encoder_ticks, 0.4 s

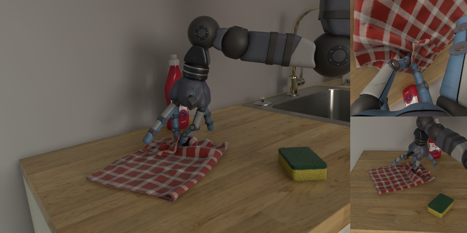R joints 51 -3 114 -3 -95 34, 216 -265 38, 16 -21 -97, 11 -97 23, 0, tips 0 -4 148, 109 0 134, 0 10 150, -109 0 134. Torso joints 544. Base. Camera 619 301 276, -55 -80 -26, -81 58 -7
2632,2010,3340,2014,966,2435,0,0,-4,148,109,0,134,0,10,150,-109,0,134,544,0,0,2048

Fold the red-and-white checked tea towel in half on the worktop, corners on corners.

2626,2015,3364,2049,936,2451,1,0,9,141,102,0,140,0,-11,139,-100,0,140,544,0,0,2048
